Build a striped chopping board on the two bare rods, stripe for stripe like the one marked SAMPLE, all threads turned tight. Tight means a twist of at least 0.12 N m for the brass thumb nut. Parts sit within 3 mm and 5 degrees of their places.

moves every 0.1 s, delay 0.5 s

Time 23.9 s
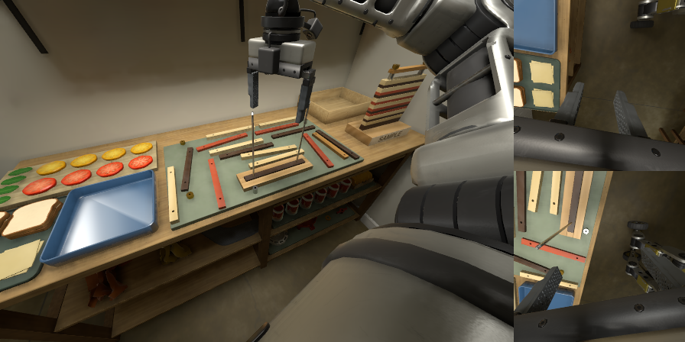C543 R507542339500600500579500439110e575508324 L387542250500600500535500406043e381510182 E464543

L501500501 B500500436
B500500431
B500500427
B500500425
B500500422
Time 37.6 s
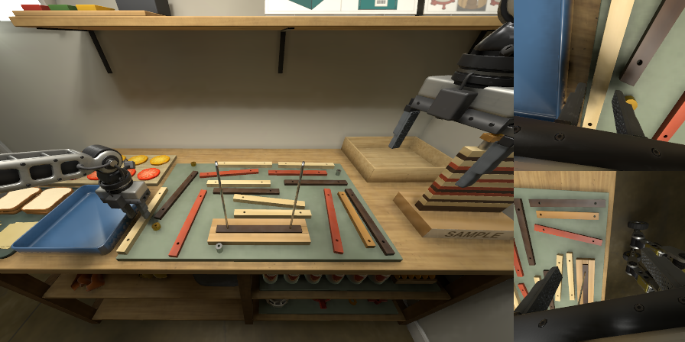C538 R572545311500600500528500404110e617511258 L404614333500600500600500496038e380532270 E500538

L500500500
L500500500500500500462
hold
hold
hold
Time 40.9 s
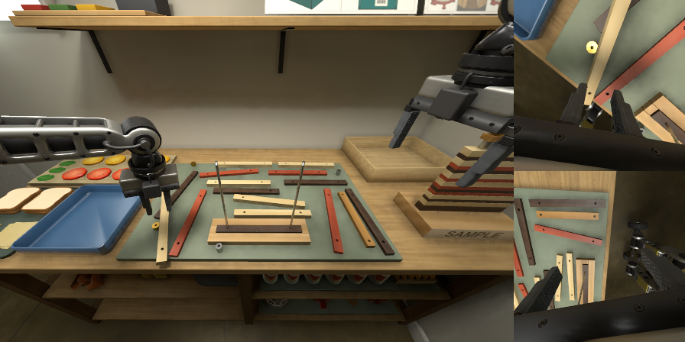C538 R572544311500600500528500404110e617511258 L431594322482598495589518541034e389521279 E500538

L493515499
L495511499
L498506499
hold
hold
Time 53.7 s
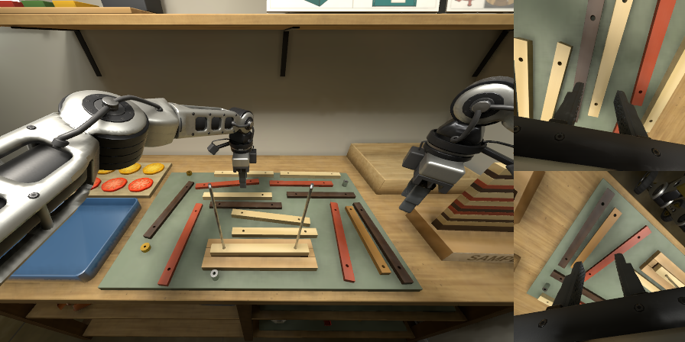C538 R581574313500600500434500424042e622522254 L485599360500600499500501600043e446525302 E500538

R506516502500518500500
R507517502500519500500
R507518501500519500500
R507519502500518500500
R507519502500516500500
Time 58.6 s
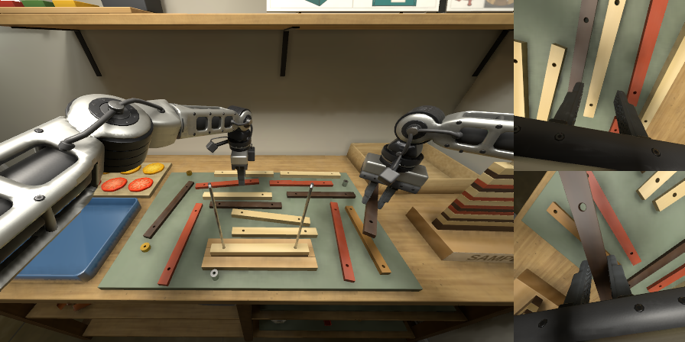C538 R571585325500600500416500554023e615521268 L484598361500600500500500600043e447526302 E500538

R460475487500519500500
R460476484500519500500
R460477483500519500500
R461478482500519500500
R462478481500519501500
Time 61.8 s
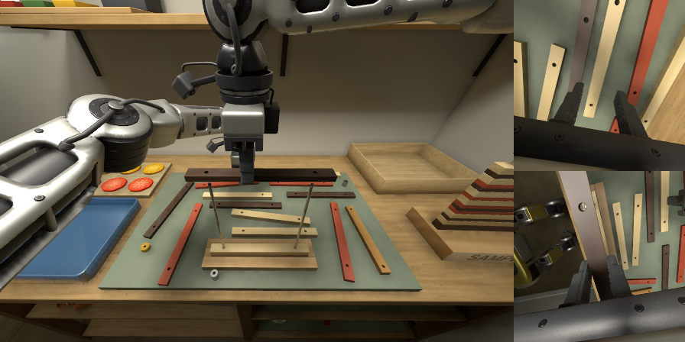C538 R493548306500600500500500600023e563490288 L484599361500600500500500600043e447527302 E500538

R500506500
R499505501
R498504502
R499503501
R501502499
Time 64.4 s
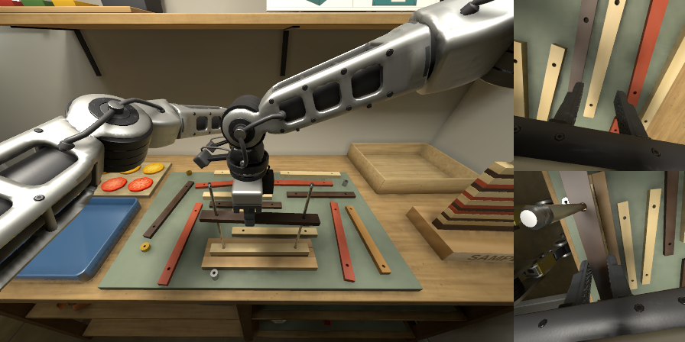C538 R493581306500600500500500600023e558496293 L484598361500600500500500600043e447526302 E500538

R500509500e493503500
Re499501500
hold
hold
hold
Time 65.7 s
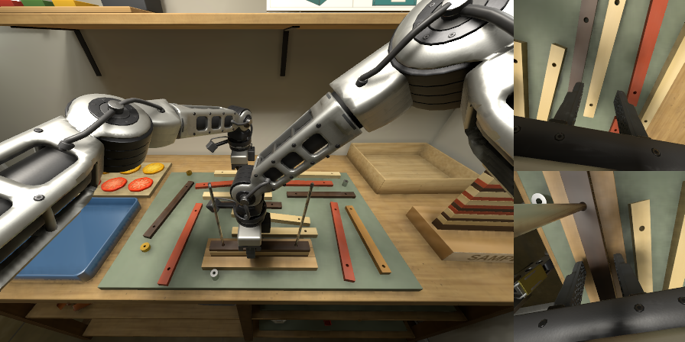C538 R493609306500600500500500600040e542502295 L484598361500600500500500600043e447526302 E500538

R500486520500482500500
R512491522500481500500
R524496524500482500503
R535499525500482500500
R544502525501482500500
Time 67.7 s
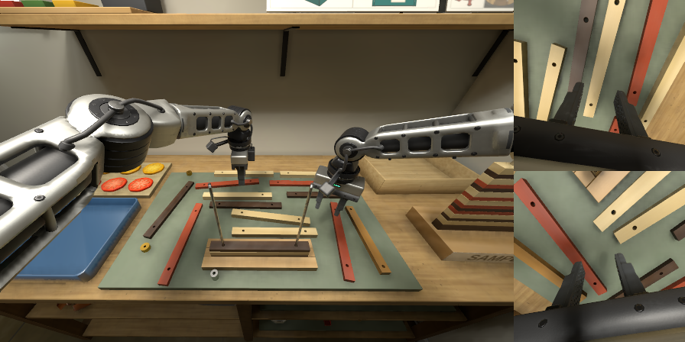C538 R550600329499600500411499545043e599516284 L484598361500600500500500600043e447527302 E500538

hold
hold
hold
L500509501500500500491
L501519501
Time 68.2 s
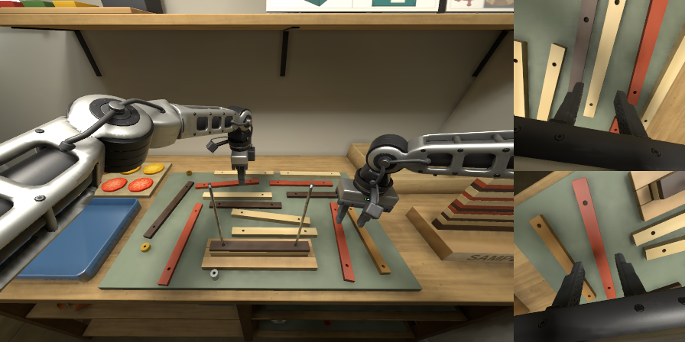C538 R559598317500600500402500520043e611519273 L484598361500600500500500600043e447527302 E500538

L501529500500501500500
L500534499
L499534499
L499529500
L500521500
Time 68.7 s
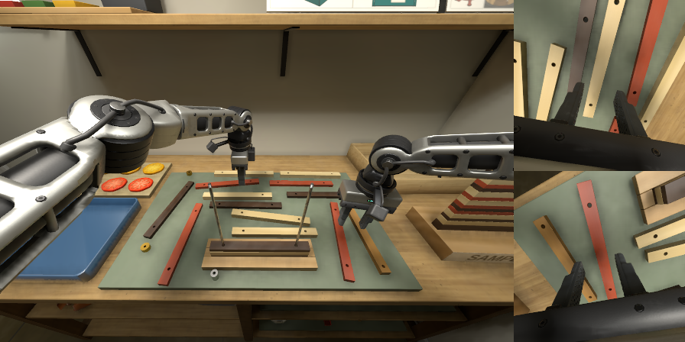C538 R560598316500600500402500519043e612519272 L484600362500600500500500600034e448528302 E500538

L500514500
L500507500
hold
hold
L500500501500500500466
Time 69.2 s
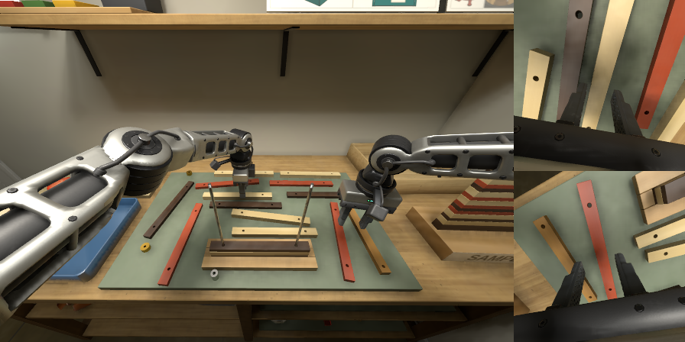C538 R560598316500600500402500519043e612519272 L484617361500600500501500600034e451539301 E500538

hold
hold
hold
hold
hold
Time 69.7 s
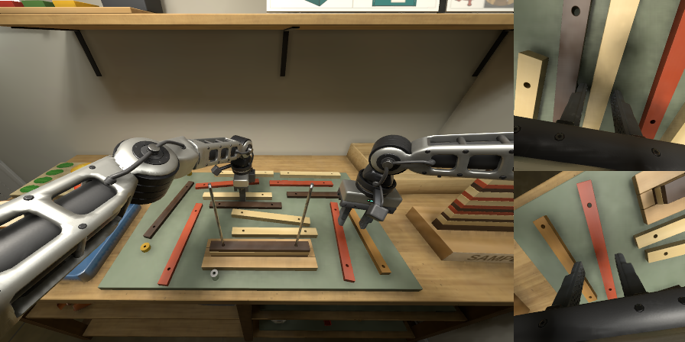C538 R560598316500600500402500519043e612519272 L484620361500600500501500600034e452542301 E500538

L500492500
L500483499
L501472498
L502464493
L504459485
L507457478
L509456475
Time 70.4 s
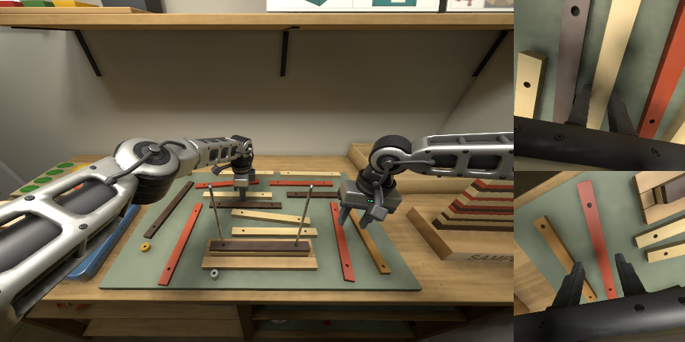C538 R560598316500600500402500519043e612519272 L484619361500600500501500600023e452541301 E500538

L509456475
L510455476
L510455477
L511456476e498468488
L511458473
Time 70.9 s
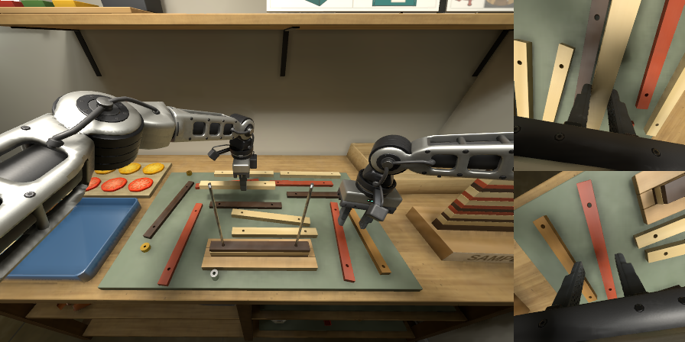C538 R560598316500600500402500519043e612519272 L486600355500600500501500600023e443523302 E500538

L512461470
L512463467
L512466464
L513468462
L513470461
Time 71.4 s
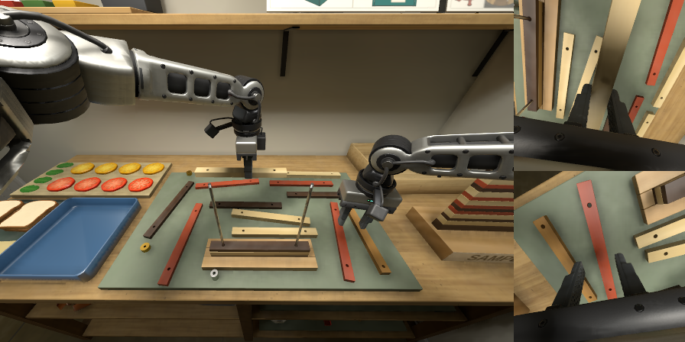C538 R560598316500600500402500519043e612519272 L492575342500600500500500600023e438504296 E500538

L513473461
L511480464
L510488470
L506499481
L503507491
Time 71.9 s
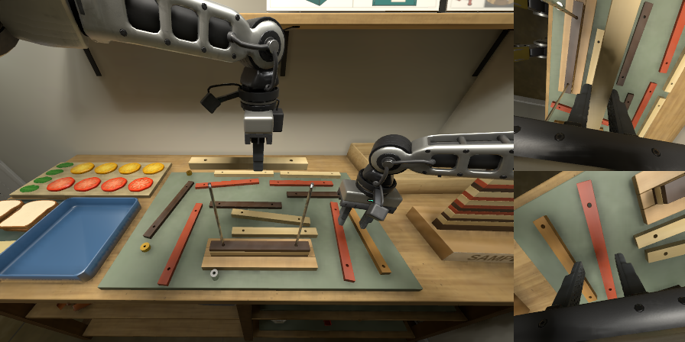C538 R560598316500600500402500519043e612519272 L499555323500600500501500600023e436490288 E500538

L501506498
L500502500
hold
hold
L500505500
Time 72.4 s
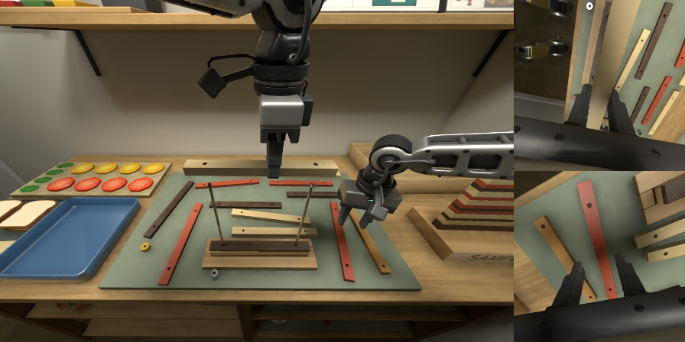C538 R560598316500600500402500519043e612519272 L504547306500600500501500600023e437482282 E500538

L500509500
L500509500
L500507500
L500506500
L499506500
L498505501
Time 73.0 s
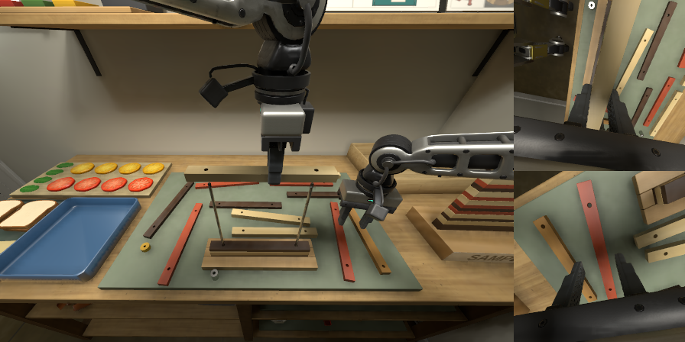C538 R560598316500600500402500519043e612519272 L504549305500600500501500600023e437482282 E500538

L498504501
L499503500
L501502499
L502502499
L503502498
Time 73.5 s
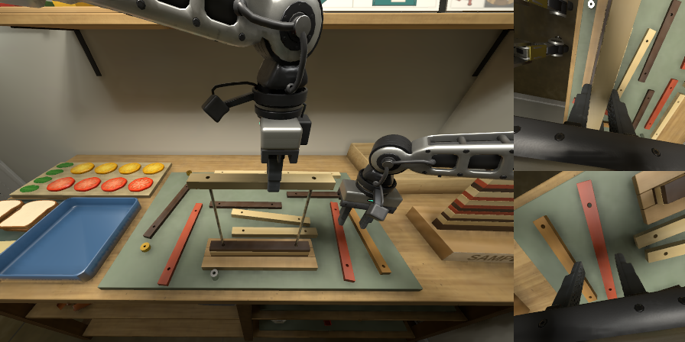C538 R560598316500600500402500519043e612519272 L504553305500600500501500600023e437484283 E500538

L502503499
L499502501
L498501501
hold
hold
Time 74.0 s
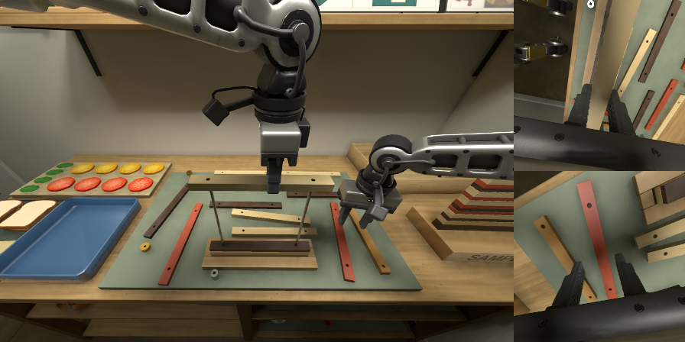C538 R560598316500600500402500519043e612519272 L505554306500600500501500600023e438484284 E500538

hold
L500508500
L500518500
L500532500
R500501500500500500495 L500543500
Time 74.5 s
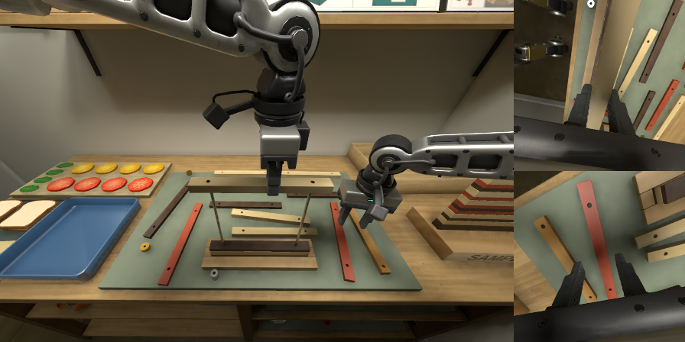C538 R560598316500600500402500519043e612519272 L504555305500600500501500600023e437484284 E500538

R500508499 L500549500
R500518499 L500552500
R500528500e499516506 L500553500
R500535501e497520508 L500552500
R501534501 L500547500e520516507
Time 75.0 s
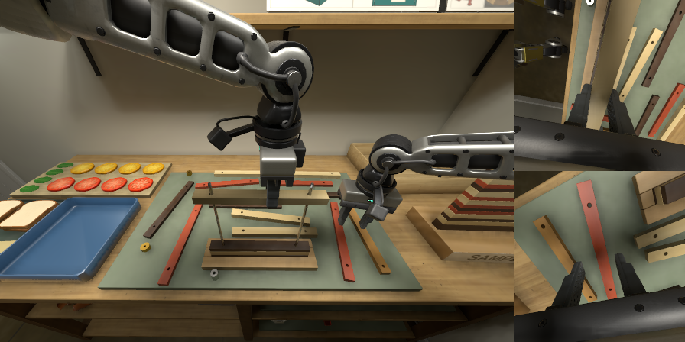C538 R560598316500600500402500519043e612519272 L504566306500600500501500600023e438487286 E500538

R500529500 L500542500e523511503
R500521500 L500530500e519508502
R500514500 L500519500e512506501
R500507500 L500508500e506502500
L500502500e502501500
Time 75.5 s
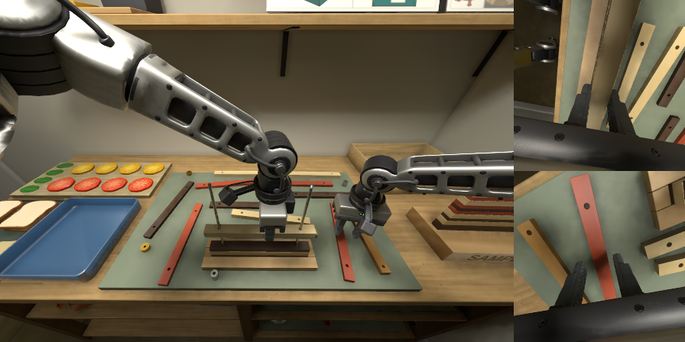C538 R560613316500600500402500519038e610526275 L504597305500600499501501600023e447499294 E500538

Le500501501
R500500500500500500462 L500501500500500500517
hold
hold
hold
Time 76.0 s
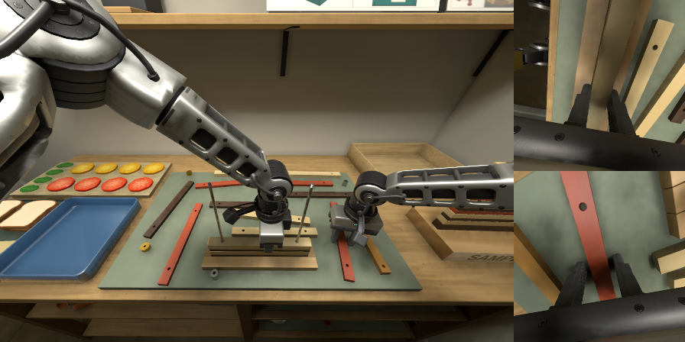C538 R560620316500600500402500519038e609529277 L504606306500600500501500600023e453502294 E500538

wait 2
L500491500
L500482500
L500478502500503500500
L501480503500507500500
L502485505500512500500
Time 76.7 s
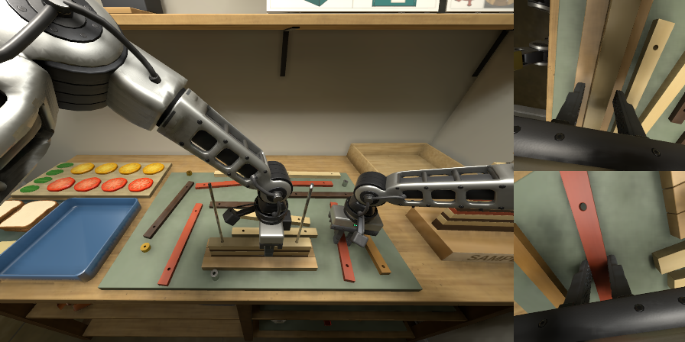C538 R560620316500600500402500519023e609530277 L504607305500600500501500600040e453502294 E500538

L503491507500516501500
L504495508500518500500
L504496508500519500503
L503497509500519500500
L503499508500519500500
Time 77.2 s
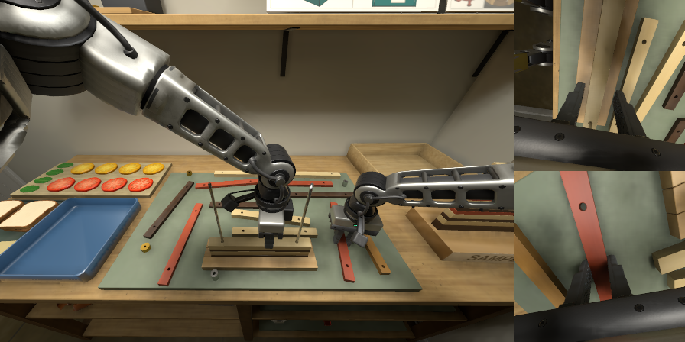C538 R560620316500600500402500519023e609530277 L505597306500600500508500600040e450498293 E500538

L503500508500519500500
L503501508500519500500
L502501509500519500500
L502501509500519500500
L503501509501519500500
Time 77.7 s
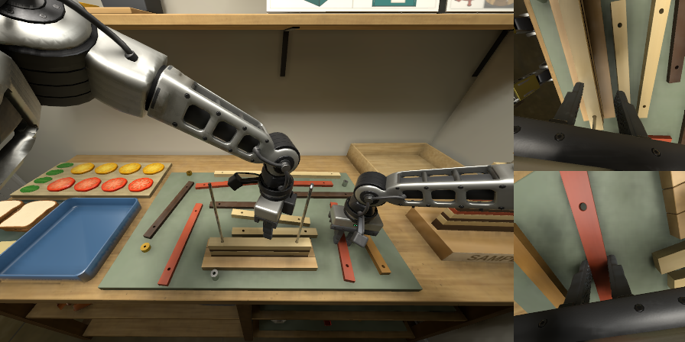C538 R560620316500600500402500519023e609529277 L506595311500600500542500591043e448501295 E500538

L502501508501519500500
L502501508500519500500
R500498500 L502501509500519500500
R500491500 L502502509500519500500
R500481500500501500500 L501502509500518500500
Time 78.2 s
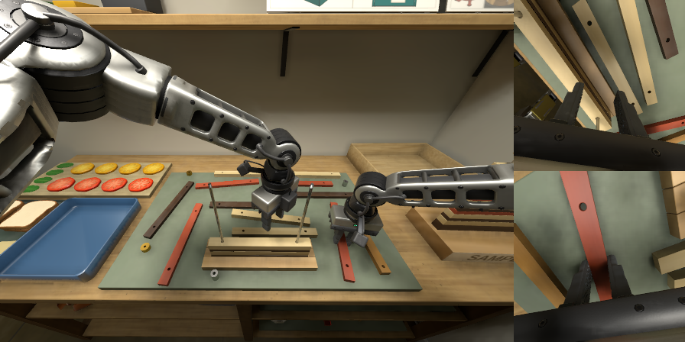C538 R560620316500600500402500519023e609530277 L508595316500600500571500570043e447506297 E500538

R498467498500505500500 L501502509500518500500
R495456493500510500500 L501502509500519500500
R490452486500514499500 L500502508500519500500
R485454480499517500500 L499502509500519500500
R481456476499518500500 L499502510500519500500
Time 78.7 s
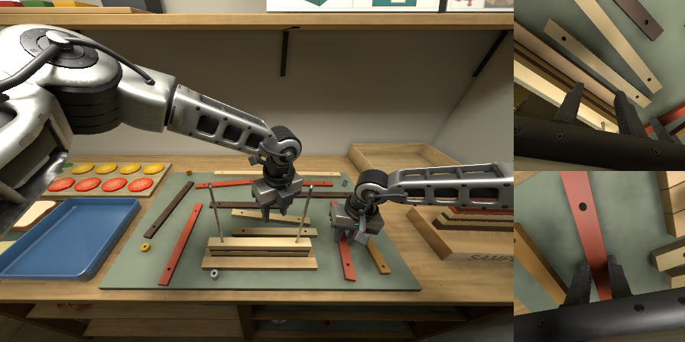C538 R560618316500600500402500519023e609529277 L509596320500600500592500540043e447510298 E500538

R480457474500518500500e497479495 L499501510500519500500
R478457474500518500500 L498501509500519500500
R477458475499519500500 L496501509500519500500
R476457478499519500500 L495501511501519500500
R475456482499518500500 L495501511501519500500
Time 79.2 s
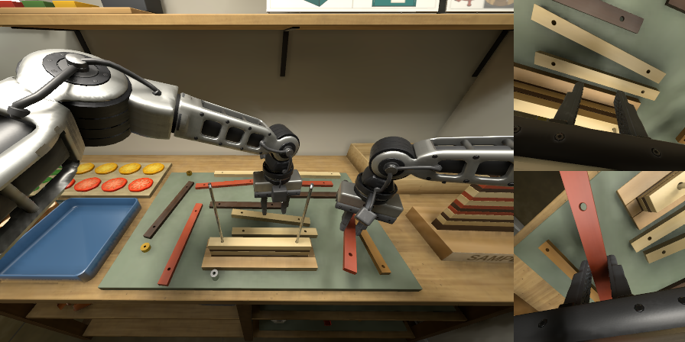C538 R555594309500600500409500542023e613521271 L509597325500600500600500505043e447515300 E500538

R474455488499518500500 L494501511500519500500
R472455495500519501500e477468505 L493500511500519500500
R468458503500519501500e471467507 L490500512500519500500
R464463509500519500500 L488500511500519500500
R459473514500518500500 L487500512500518500500
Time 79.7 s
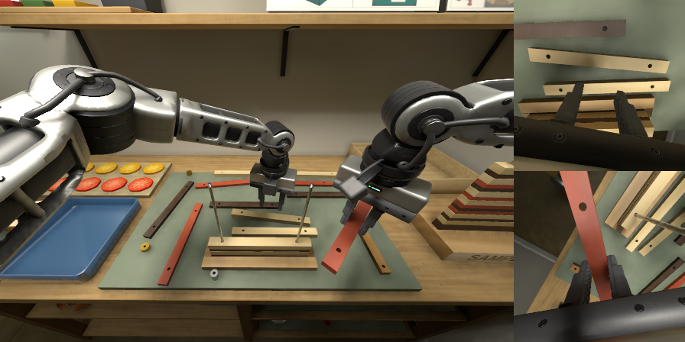C538 R541567295501600500432500573023e608506270 L507597332500600500594500465043e446519301 E500538

R455482517500518500500 L486499512500519500500
R451490518500519501500 L485499512500519500500
R449496516500518501500 L483500512500519500500
R452504514500517500500 L483501512500519500500
R458509512500516500500 L484501511500519500500
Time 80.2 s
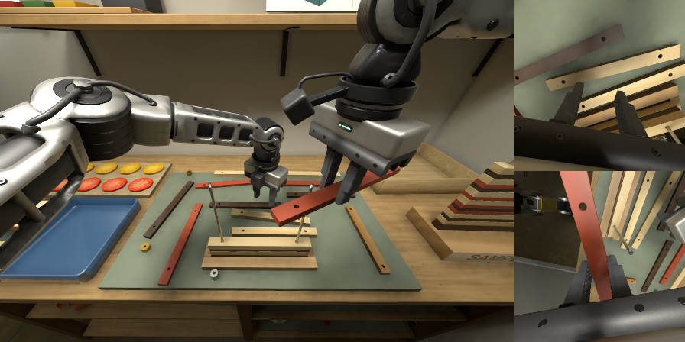C538 R525547296501600500459500591023e596492273 L502598337500600500578500437043e443521301 E500538

R473511508501511501500 L485501510500519500500
R487511503501506501500 L485500510500519500500
R497507501 L486500509500519500500
R500503501500501500500 L486501508500519500500
L487502507500518500500
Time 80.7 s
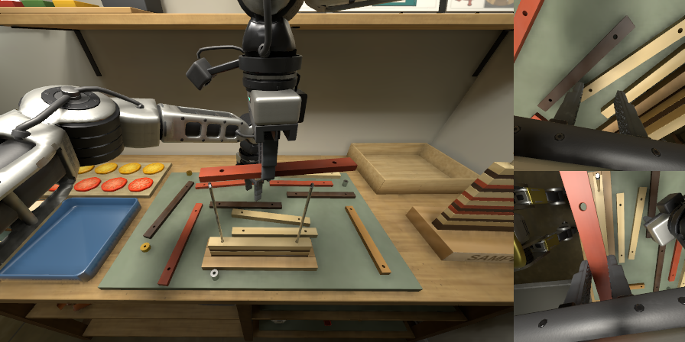C538 R497545305501600499494501600023e565485284 L493598344500600500547500412043e437524301 E500538

L489502507500517500500
L491501505500513500500
L494500503500509500500
hold
hold
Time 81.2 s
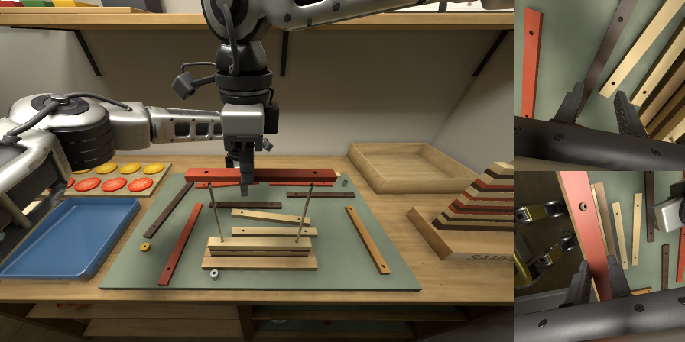C538 R493548306500600500501500600023e562485285 L485598349500600500516500401043e434526301 E500538

hold
hold
R500504499
R500508499
R501509500
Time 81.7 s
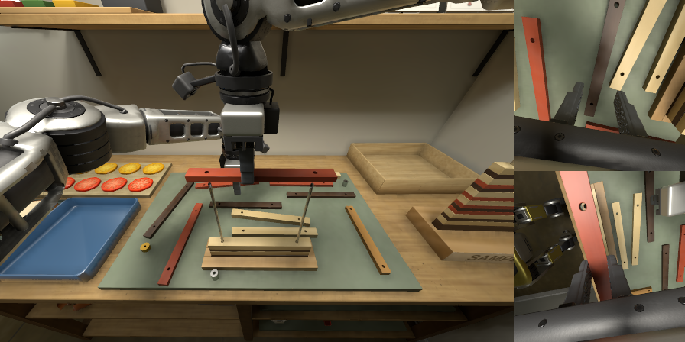C538 R493548306500600500500500600023e562485285 L482598351500600500499500400043e432527301 E500538

R500507500
R500506500
R500506500
R501505499
R502504499
R501503500
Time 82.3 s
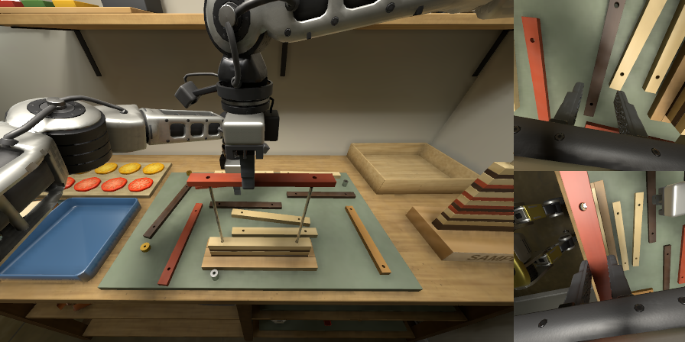C538 R494552306500600500500500600023e562486285 L482598351500600500499500400043e432527301 E500538

R499502501
R498502502
R497502502
R498503500
R501502499
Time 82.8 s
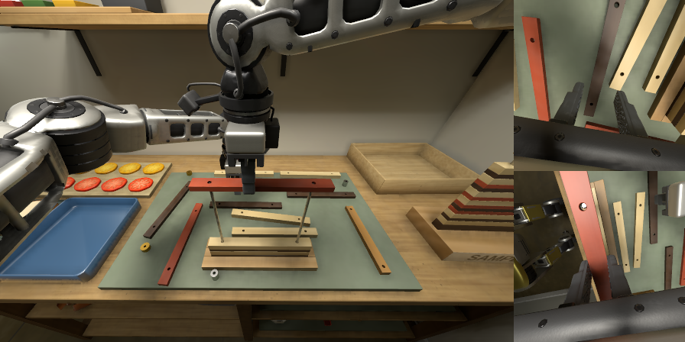C538 R494554306500600500500500600023e562487286 L482598351501600500499500400043e432527301 E500538

L500500500
hold
hold
R501507500
R501517500
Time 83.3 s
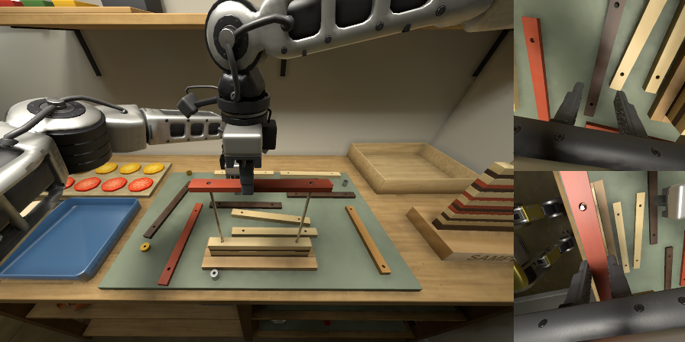C538 R493555306500600500500500600023e561487286 L482598350500600500499500400043e432527301 E500538

R500529500
R500539500 L500502500500500500491
R500545500 L500509501
R500548500 L500518502500501500500
R500549500e487513509 L500528501
R500548500e481507505 L499534501
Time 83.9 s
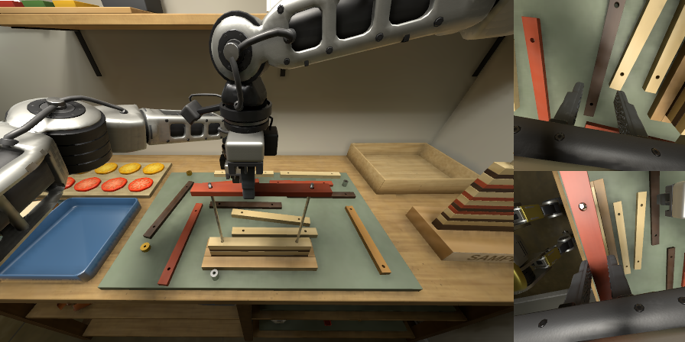C538 R494559306500600500500500600023e561488287 L482598351500600500499500400043e432527301 E500538

R500544500e478505503 L498534500
R500538500e479506503 L499529500
R500527500e484505502 L500521500
R500516500e490503501 L500514500
R500507500e495501500 L500507500
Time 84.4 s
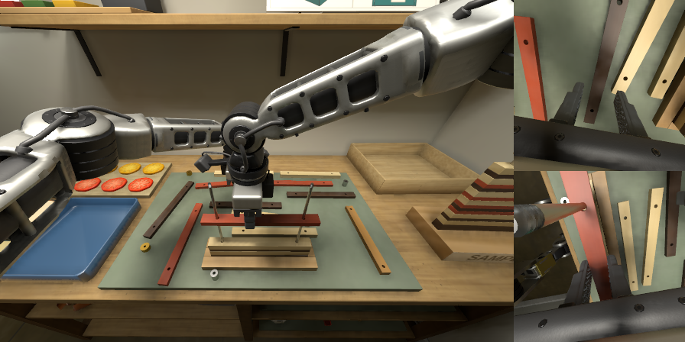C538 R493583306500600500500500600023e557497293 L482606351501600499498499400043e433531302 E500538

R500502500
hold
R500501500500499500517 L500500500500500501466
hold
hold
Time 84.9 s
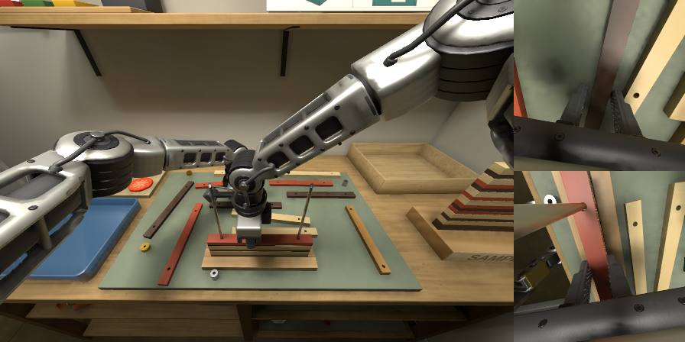C538 R494601306500600500500500600023e547500294 L481620351501600500498500400034e435539302 E500538

hold
hold
hold
R500491500
R500480500500499500500
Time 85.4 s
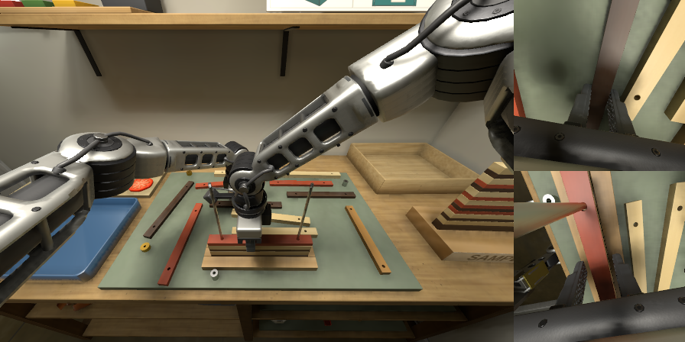C538 R494602306500600500500500600040e547500294 L482620351500600500498500400023e436539302 E500538

R499467500500493500500
R500459501500487500500
R500460502500483500500
R500466503500482500500
R500473504500482500500
R500479505500481500503
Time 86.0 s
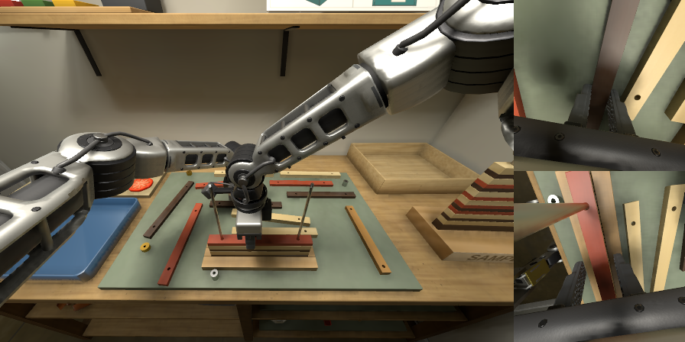C538 R493594306500600500495500600040e550496292 L481620351500600500498500400023e436539302 E500538

R501484505499481500500
R502488506499482500500
R503491506500482500500
R504492506501481500500
R506493507500481500500
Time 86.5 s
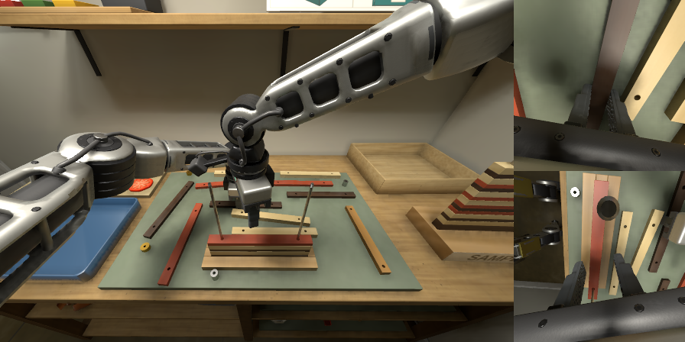C538 R493577307500600500466500594040e556491290 L481620351500600500498500400023e436539302 E500538

R507496508500481499500
R508497508500481500500
R510497508500482500500
R513498508500482500500
R515499509500481500500
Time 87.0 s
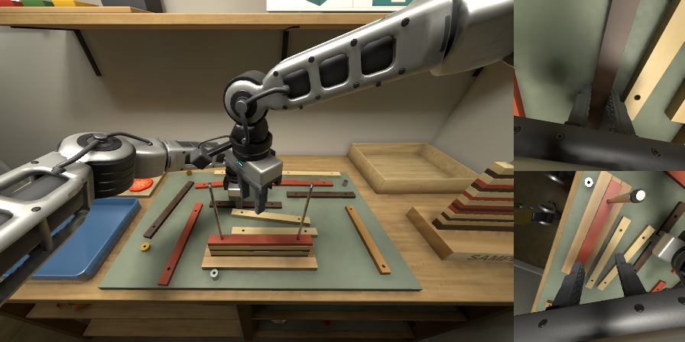C538 R495571311500600500432500573043e561493291 L481620351500600500498500400023e436539302 E500538

R518498510500481500500
R521498511500481500500
R525498511500482500500
R529497512500482500500 L500499500
R533497513500481500500 L500491500
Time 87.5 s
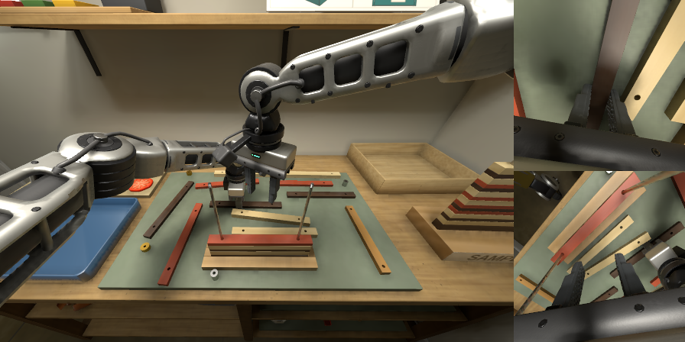C538 R501569315500600500412500548043e566496292 L481620351500600500498500400023e436539302 E500538

R536497513501481500500 L501481500
R539497514501481500500 L503474498500501499500
R542497514500481500500e526506489 L508470496e498479500
R546498515500481499500 L518466492500502500500
R549498516500481499500 L528463487500503500500
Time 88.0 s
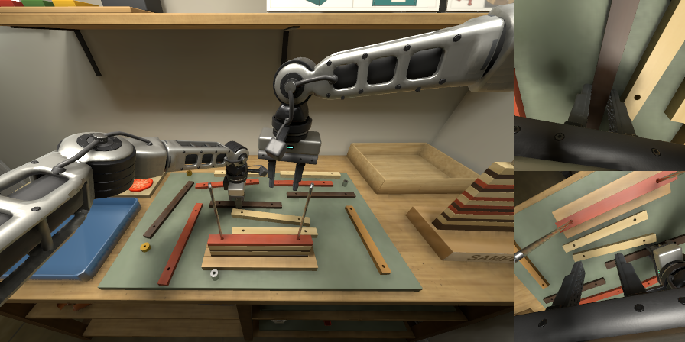C538 R514568321500600499401500514043e577500291 L481620351500600500498500400023e436539302 E500538

R551499516500481500500 L533461484500504500500
R552498516500482500500 L534459484500504500500
R552499516500481500500 L534459484500504500500
R551501515500481500500 L533458484499504500500
R550503515501481499500e513508490 L532458484499504500500
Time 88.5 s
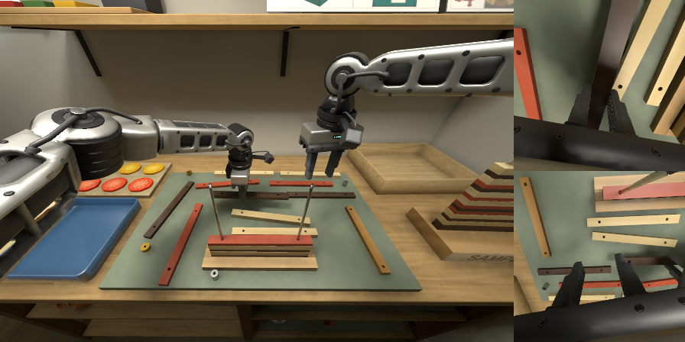C538 R538567329500600500402500478043e592504285 L487604348500600500496500400023e435530302 E500538

R549503515501481499500e509505492 L531458482500504500500
R548503514500481500500 L530459479500504500500
R546503513500481500500 L529460476500504500500
R544505513500481499500 L528463472500504500500
R541505512500481499500 L527465468500505500500
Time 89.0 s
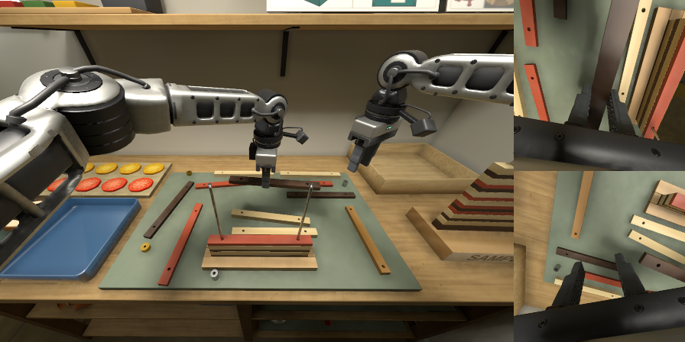C538 R566567338499600500416499446043e604511278 L505581340500600500488500401023e444519301 E500538

R538505511500481500500 L525469463500506500500
R535504510501483500500 L524474458500506500500
R526503508501487499500 L523477455499506500500e513481487
R516502505500491499500 L522479454499506500500
R507501502500495500500 L520482454500506500500
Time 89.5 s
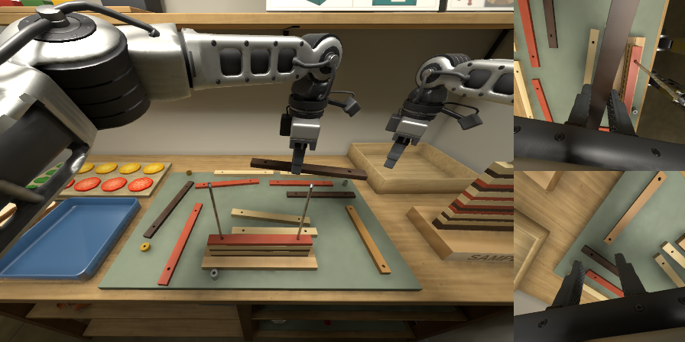C538 R591569346500600500440500420043e607515276 L522559326500600500480500402023e455507296 E500538

L518485457500506500500
L514488467499505499500
L509492478499503499500
R500500501 L504496489
hold
